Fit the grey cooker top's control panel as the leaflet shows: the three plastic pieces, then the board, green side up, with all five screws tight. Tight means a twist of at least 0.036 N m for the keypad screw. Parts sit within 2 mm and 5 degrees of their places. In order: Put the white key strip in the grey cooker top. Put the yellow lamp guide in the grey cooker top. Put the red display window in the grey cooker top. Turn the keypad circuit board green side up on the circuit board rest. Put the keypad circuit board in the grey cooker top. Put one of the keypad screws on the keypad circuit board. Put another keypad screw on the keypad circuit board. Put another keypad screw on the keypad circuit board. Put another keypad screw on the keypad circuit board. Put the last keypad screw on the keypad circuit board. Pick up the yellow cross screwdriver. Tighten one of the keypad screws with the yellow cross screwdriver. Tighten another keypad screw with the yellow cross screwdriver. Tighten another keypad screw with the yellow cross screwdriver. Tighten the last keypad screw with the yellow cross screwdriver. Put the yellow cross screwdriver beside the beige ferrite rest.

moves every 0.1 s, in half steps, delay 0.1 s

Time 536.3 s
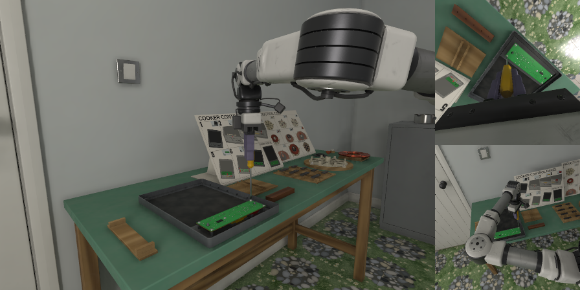C509 R525539418500600500493500400019e540484328

R502506503500628500500
R502506503500620500500
R501506502500578500500
R500506500500532500500
hold
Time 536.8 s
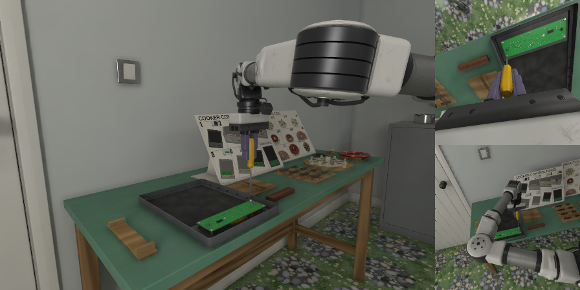C509 R526539419500600500418500443019e539486329

hold
R500498500
R500492500500494500500
R499492498500452500500
R496496495500406500500
R495498494498380501500
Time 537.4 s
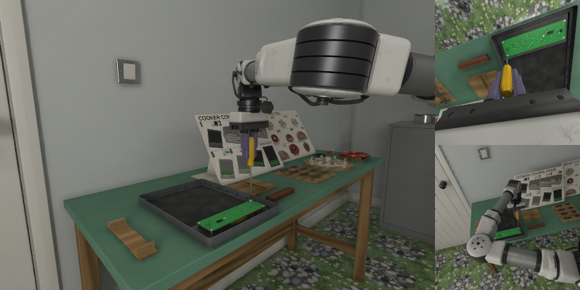C509 R526538419500600500425500434019e539486329

R496498495499374498500e502490496
R498500494499374498500
R501502494500376500500
R502500493498376501500
R504500495500374500500e504490495
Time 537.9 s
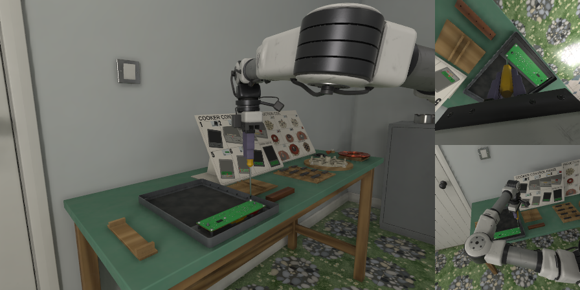C509 R525538417500600499525499403019e540482328

R504500495500374500500
R505500496500374500500
R506498498499374498500
R506500498499374498500
R506500501500374500500
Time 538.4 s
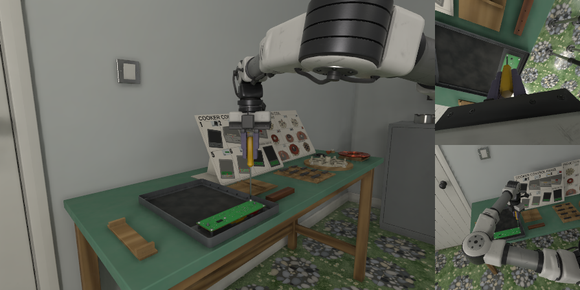C509 R526538416501600500598499480019e541478327

R504500502498376501500e504480502
R505500504498376501500
R505500504500374500500
R504500505500374500500
R502500506500374500500e503478508
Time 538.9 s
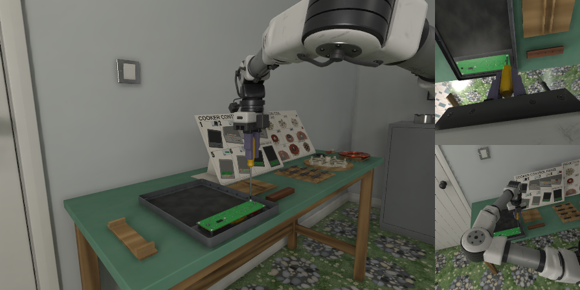C509 R527538417500600500561500579019e542472327

R502500506499374498500
R499500506499374498500
R499498506500374500500
R499500506498382501500
R498506504500424500500e501488509
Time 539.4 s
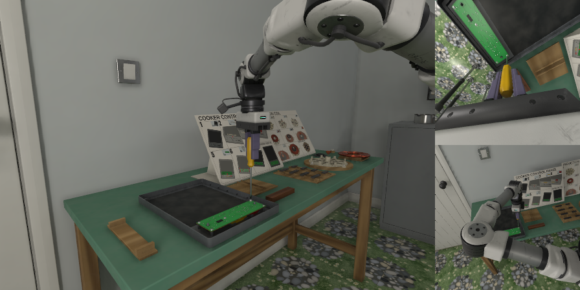C509 R528538418500600500455500589019e544465329

R498510501500478500500
R500508497500544500500
R502504496500596500500
R502506496500622500500
R501506494500628500500
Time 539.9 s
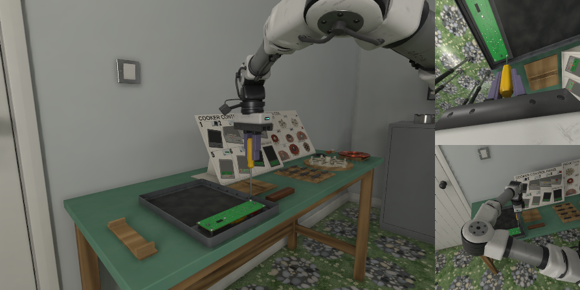C509 R528539418500600500454500589019e543465330

R500506493502628499500
R497504492502628499500
R495506494502628499500
R496506495500628500500
R495506496501628502500
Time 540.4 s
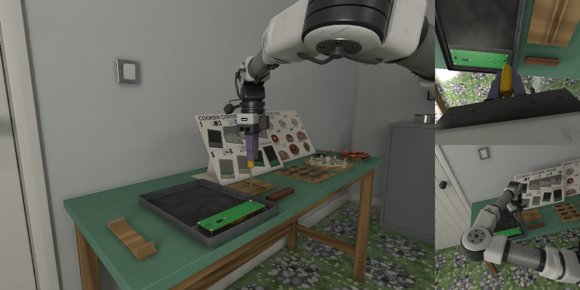C509 R527539417501600500560500580019e542472328

R495506496502628499500
R493506498502628499500
R493506500502628499500
R494506502500628500500
R495506504500626500500
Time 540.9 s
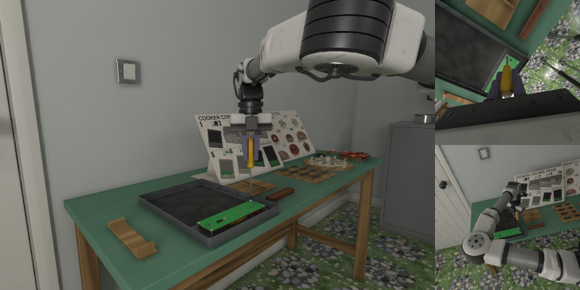C509 R526539416501600500598499481019e541478327

R495506504501626502500
R497506502502628499500
R498504504502628499500
R499504506500628500500
R499504506500628500500
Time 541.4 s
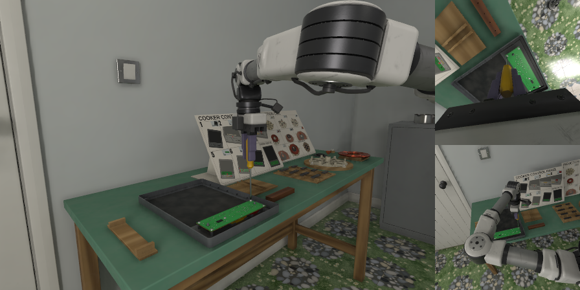C509 R525539417500600500526500403019e540483328

R501504504500628500500
R504506505502628499500
R505506504500620500500
R504506502500578500500
R500506500500532500500
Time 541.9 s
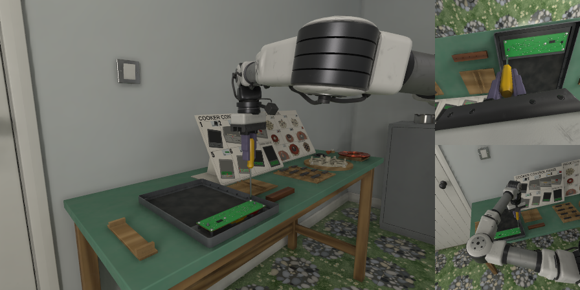C509 R526539419500600499426500433019e539486329

hold
hold
R500498500500502500500
R499492498500494500500
R498490497500452500500
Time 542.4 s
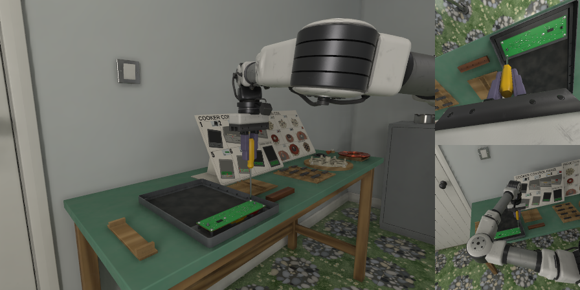C509 R526539419500600499417500444019e539486329

R496494495500404500500
R496500495500380500500
R498500494499376498500
R499500496499374498500
R501500494500374500500e504488495
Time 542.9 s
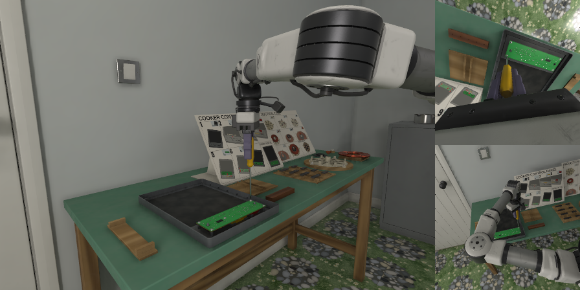C509 R525538418500600500480500402019e540483328

R501500494498374501500
R502500493500376500500
R504500495499376498500
R505500496499374498500e503488498
R506500498500374500500
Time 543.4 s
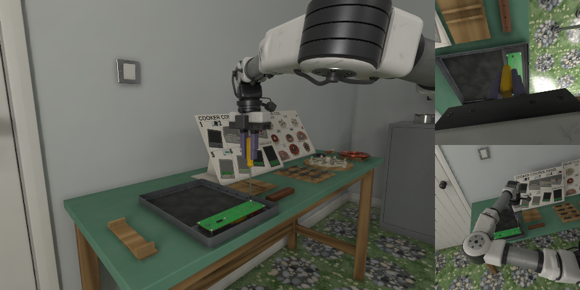C509 R525538416500600500579499439019e541478327

R507500500498374501500
R506500501498374501500
R505500504500374500500
R504500502500374500500
R504498502500374500500
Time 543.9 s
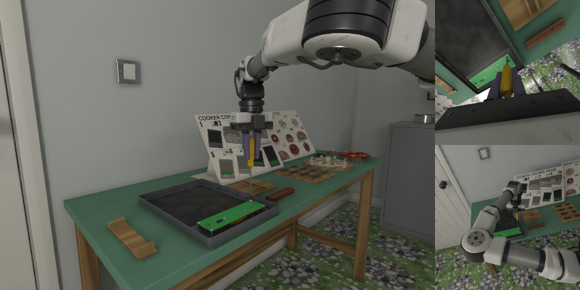C509 R527538416500600500589500545019e542473327

R504498505500376500500e503478508
R505500506500376500500
R502500506499374498500
R499500506499374498500
R498500504500374500500e500496507
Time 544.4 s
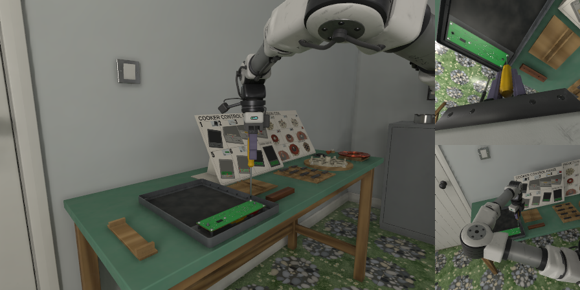C509 R528538418500600500498500600019e543466329

R496500505498382501500e495510504
R498506504500424500500
R500510503500478500500
R503510498500544500500
R502506496500596500500
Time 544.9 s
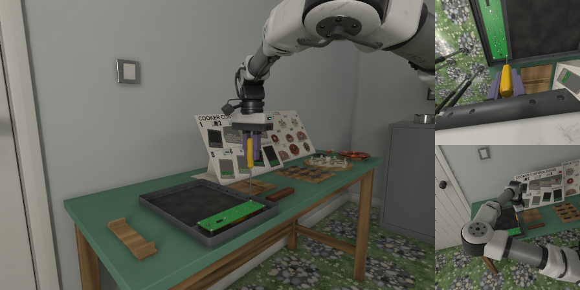C509 R527539419500600500429500570019e543466330

R501506494500622500500
R501506494500626500500
R500506493500628500500
R497506492500628500500
R495506494502628499500
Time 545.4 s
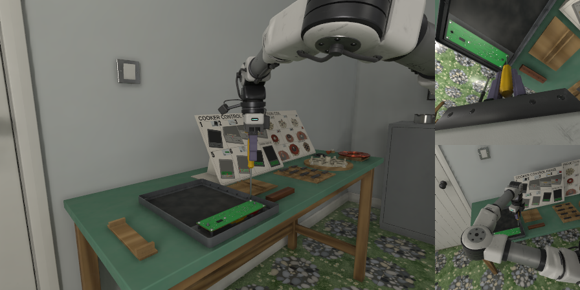C509 R528539418500600500519500598019e542472328

R495506494500628500500e499512496
R495506496500628500500
R495506496500628500500
R493506498500628500500
R493506498500628500500
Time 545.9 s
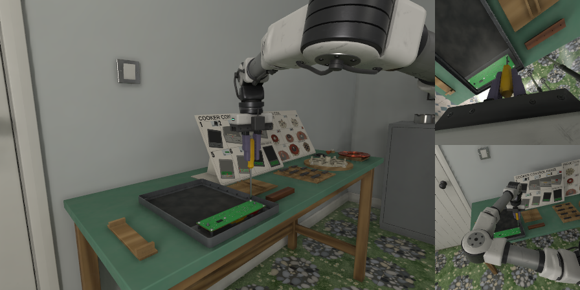C509 R527539417501600500597499525019e541476327

R493506500500628500500
R494506502501628502500
R495506504501626502500
R495506504501626502500
R496506505500628500500
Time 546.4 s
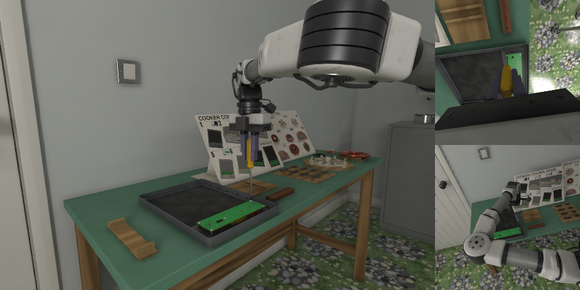C509 R526539417501600500565499424019e540481327

R498506507500628500500
R499506506501628502500
R501506504503628500500
R501506504503628500500
R504506505500620500500
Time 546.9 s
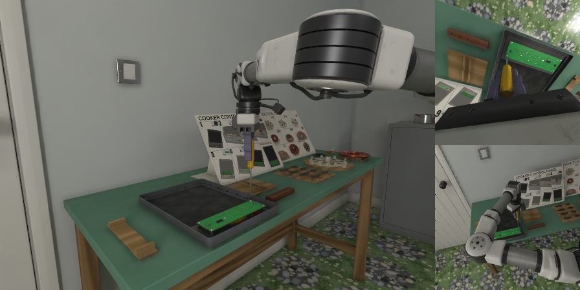C509 R525539418500600499460500408019e539484329

R502506503500578500500
R501506502500532500500
hold
hold
R500498500
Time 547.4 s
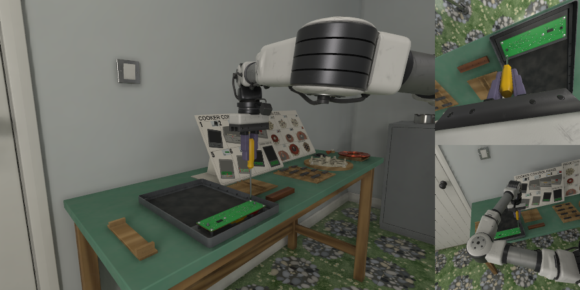C509 R526539419500600499417499444019e539486330

R499492498502494499500
R498492497500452500500
R496494495500406500500
R496498495498380501500
R498500494500374500500
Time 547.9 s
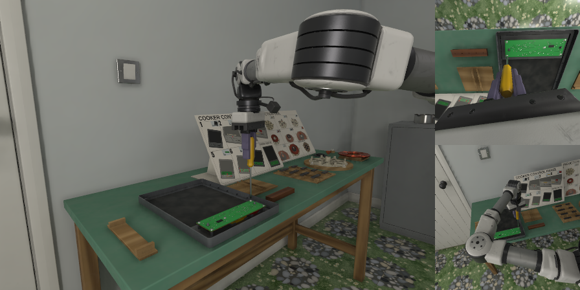C509 R525538418500600500449500414019e539484329

R499500496500374500500
R501500494499376498500e504488495
R501500494499376498500
R501500494500374500500
R504500495498374501500e504488495
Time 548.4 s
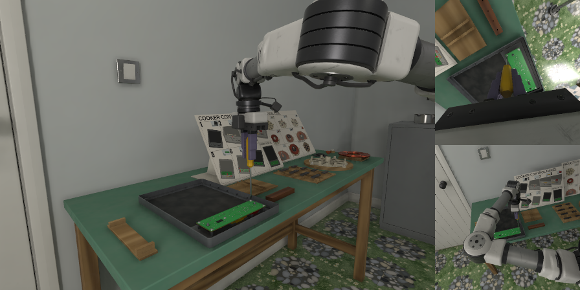C509 R525538417501600499555499416019e540480328

R506500495500374500500
R506500498500374500500
R506500501500374500500
R506500501499374498500
R507500502499376498500
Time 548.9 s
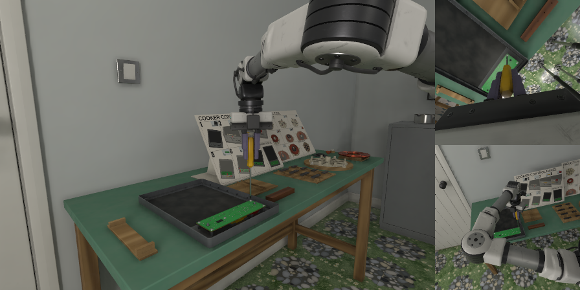C509 R527538416500600500599500514019e542475327

R504500502500376500500
R505500504498374501500
R504500505498374501500e505474506
R502500506500374500500
R502500506500374500500
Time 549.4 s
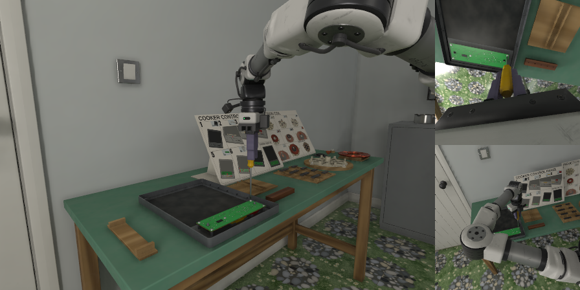C509 R528538417500600500531500595019e543468328

R501500504499374498500e505472511
R499498506499374498500e498500507
R496500505500382500500e495510504
R498506504500424500500
R498510501498478501500
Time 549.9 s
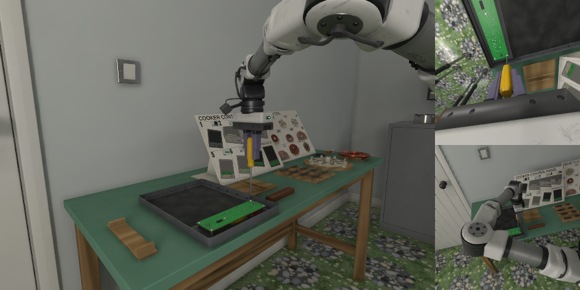C509 R527539418500600500431500573019e543465330

R502508499500546500500
R502506496500596500500
R501506494500620500500
R501506494500626500500
R500506493502628499500
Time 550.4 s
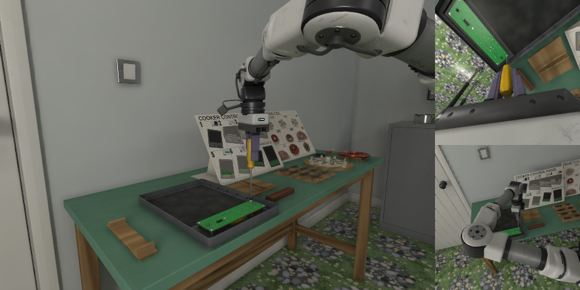C509 R528539418500600500485500599019e542469329

R497506492502628499500
R495506494502628499500
R496506495500626500500e498516494
R495506496501626502500
R495506496503628500500
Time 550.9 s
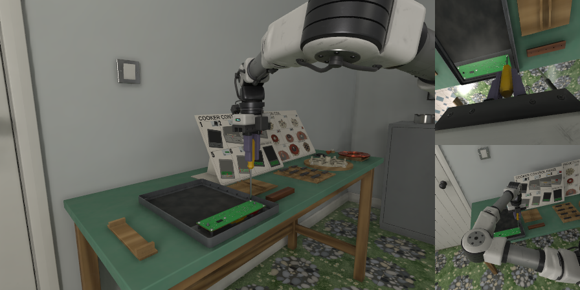C509 R527539417500600500583500556019e542474327

R493506498502628499500
R493504500500628500500
R494504502500628500500
R494504502500628500500
R495506504502626499500
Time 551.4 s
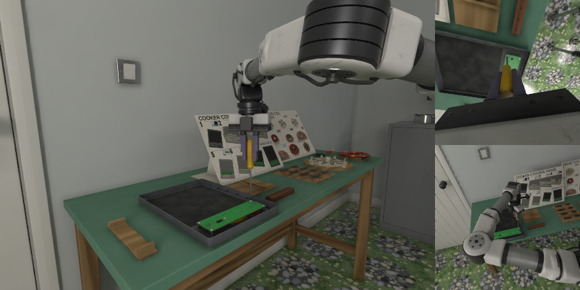C509 R526539417501600499586499450019e541479327

R496506505500626500500
R498506504501628502500
R499506506503628500500
R499506506502628499500
R502506506500628500500
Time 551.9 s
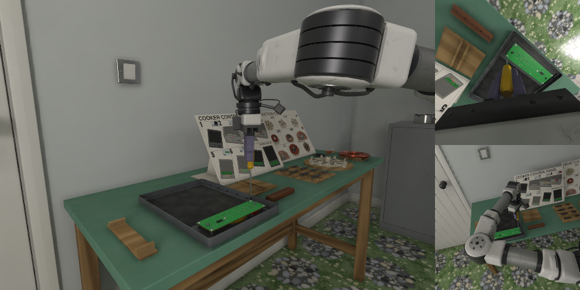C509 R525540418500600500493500400019e540483328

R504506505500628500500
R504506502500618500500
R501506502500578500500
hold
hold
